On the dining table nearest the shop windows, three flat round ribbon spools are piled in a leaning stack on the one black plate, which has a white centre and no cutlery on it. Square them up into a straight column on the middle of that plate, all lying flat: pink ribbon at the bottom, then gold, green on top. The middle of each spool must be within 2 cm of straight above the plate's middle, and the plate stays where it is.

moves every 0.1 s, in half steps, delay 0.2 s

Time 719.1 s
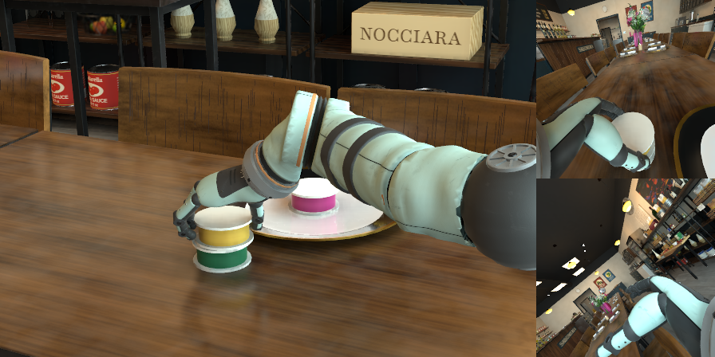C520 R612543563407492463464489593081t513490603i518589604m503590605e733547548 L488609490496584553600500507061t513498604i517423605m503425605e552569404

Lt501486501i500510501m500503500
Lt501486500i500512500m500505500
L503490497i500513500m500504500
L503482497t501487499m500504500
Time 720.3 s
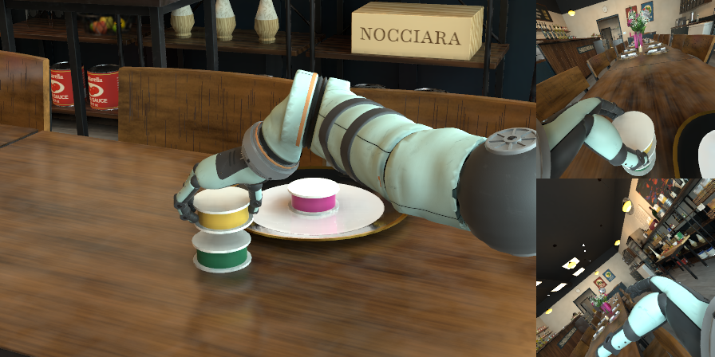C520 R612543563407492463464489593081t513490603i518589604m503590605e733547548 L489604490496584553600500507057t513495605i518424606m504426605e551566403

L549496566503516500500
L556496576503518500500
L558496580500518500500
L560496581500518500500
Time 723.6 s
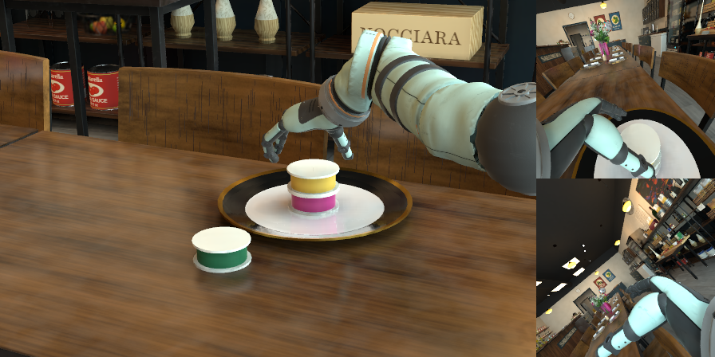C520 R613543563407492463464489593081t513490603i518589604m503590605e733547548 L514598525509584554599500483081t513509604i518414605m503413605e558564426

L454498414500488500500e476504434
L452502410500488500500e482506435
L452504410500486500500e486506436
L452504410499486499500e489504439
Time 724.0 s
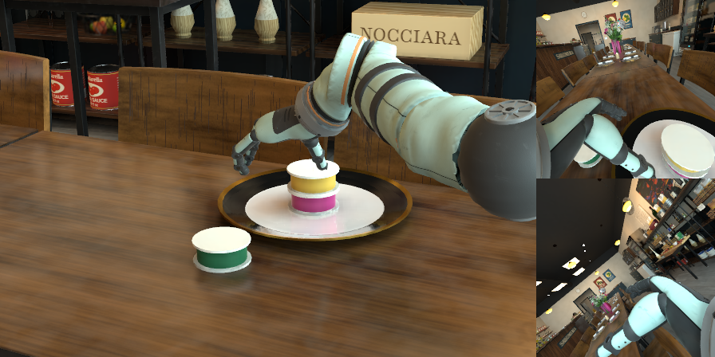C520 R612543563407492463464489593081t513490603i518589604m503590605e733547548 L503598507504584555600500493081t513509604i518414605m503413605e552564411

L452508410499486499500e491506442
L455512416500488500500e497506448
L463520430500490500500
L476526449500490500500
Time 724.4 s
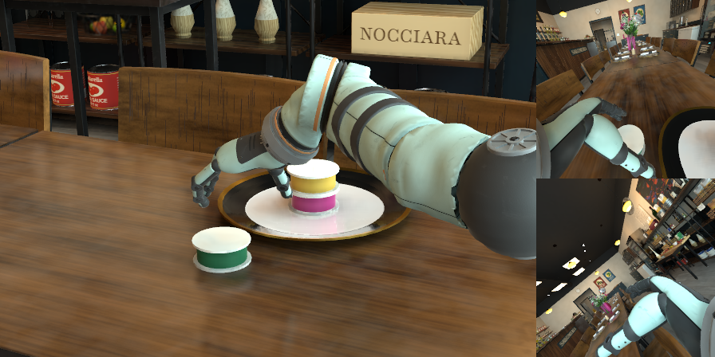C520 R612543563407492463464489593081t513490603i518589604m503590605e733547548 L492601488498584554600500503081t513509604i518414605m503413605e550565397

L486516471
L497502491
hold
hold
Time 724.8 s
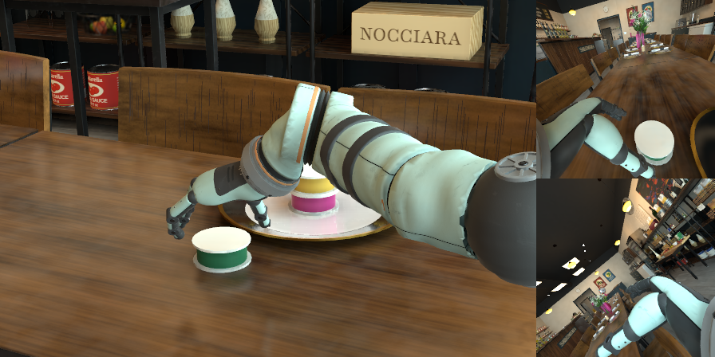C520 R612543563407492463464489593081t513490603i518589604m503590605e733547548 L489605481496584554600500507081t513509604i518414605m503413605e551567393

L500510514
L499526531
L498534535497500500500
L498534532
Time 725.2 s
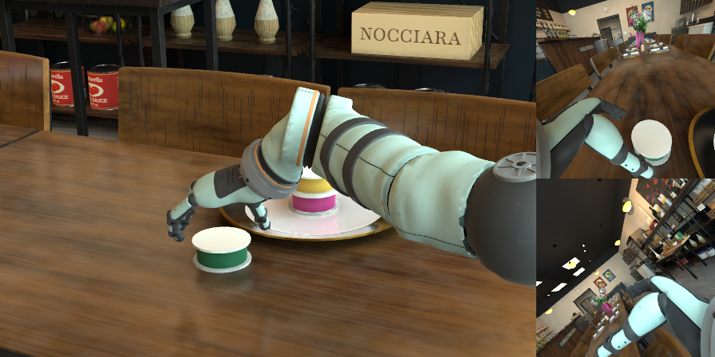C520 R612543563407492463464489593081t513490603i518589604m503590605e733547548 L488608484496584554600500507081t513509604i518414605m503413605e551569397

L501532524
L503526514501500501500
L501512504
L500502500
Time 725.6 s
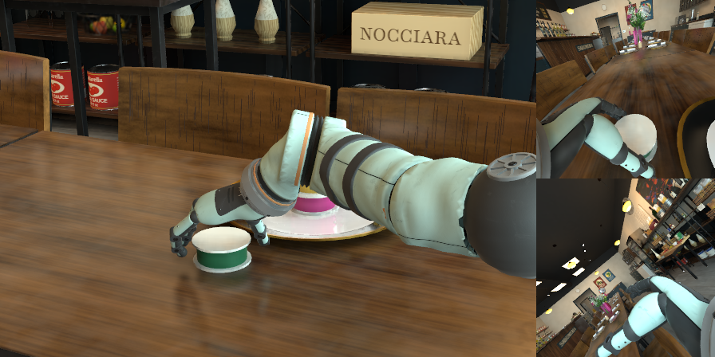C520 R612543563407492463464489593081t513490603i518589604m503590605e733547548 L488616490496585553600500507081t513509604i518414605m503413605e553572405

hold
hold
L503496497t500494501i500501500m500503500
Lt500489501i500507500m500508500
Lt499486501i500509500m500512500
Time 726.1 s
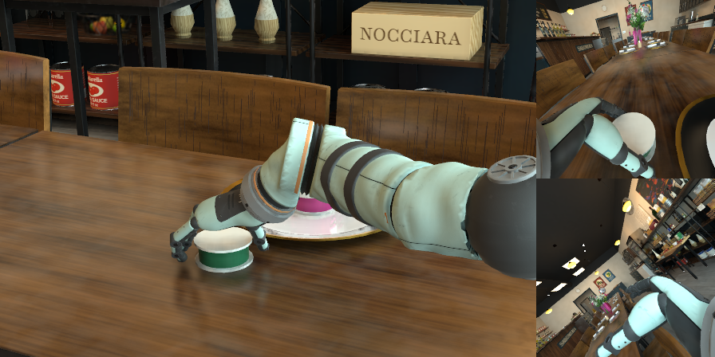C520 R612543563407492463464489593081t513490603i518589604m503590605e733547548 L488616491496584553600500507081t513509604i518414605m503413605e553572406

Lt499489500i500508499m500512500
Lt500499500i500497500m500499500
Lt501496501i500501501m500498500
Lt501489501i500507502m500499500
